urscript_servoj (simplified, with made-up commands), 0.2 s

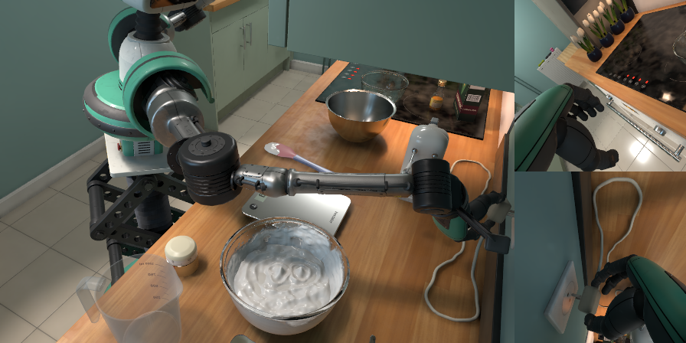R joints 59 94 -44 61 125 -63 137, 507 -696 169, 99 12 -8, -10 10 -99, 38, tips 15 19 125, 27 72 126, 4 72 127, -10 42 57, -21 41 52. L joints 93 52 -51 115 55 -107 60, 523 221 248, 17 4 -99, -95 -27 -17, 60, tips 15 -9 124, 21 -84 126, 4 -84 126, -12 -85 122, -27 -87 109. Torso joints 229. Base. Camera -52 -1015 632, 29 74 -61, 93 -36 0
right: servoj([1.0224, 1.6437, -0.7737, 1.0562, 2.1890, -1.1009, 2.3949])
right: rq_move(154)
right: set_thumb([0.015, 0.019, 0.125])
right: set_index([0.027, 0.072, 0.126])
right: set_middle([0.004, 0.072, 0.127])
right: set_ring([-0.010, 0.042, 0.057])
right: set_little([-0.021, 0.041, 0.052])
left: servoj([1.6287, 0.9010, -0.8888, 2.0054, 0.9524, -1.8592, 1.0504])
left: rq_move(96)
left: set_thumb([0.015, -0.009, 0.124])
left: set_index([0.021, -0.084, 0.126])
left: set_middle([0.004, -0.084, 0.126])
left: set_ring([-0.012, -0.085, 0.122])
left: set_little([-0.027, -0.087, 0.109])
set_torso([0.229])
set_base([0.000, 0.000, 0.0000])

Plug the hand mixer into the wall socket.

right: servoj([1.0229, 1.6446, -0.7723, 1.0570, 2.1868, -1.1004, 2.3965])
right: rq_move(202)
right: set_thumb([0.017, 0.048, 0.117])
right: set_index([0.022, 0.053, 0.121])
right: set_middle([0.006, 0.055, 0.121])
right: set_ring([-0.010, 0.041, 0.061])
right: set_little([-0.021, 0.040, 0.055])
left: set_index([0.021, -0.085, 0.126])
left: set_little([-0.027, -0.086, 0.109])
set_base([0.000, 0.000, 0.0001])
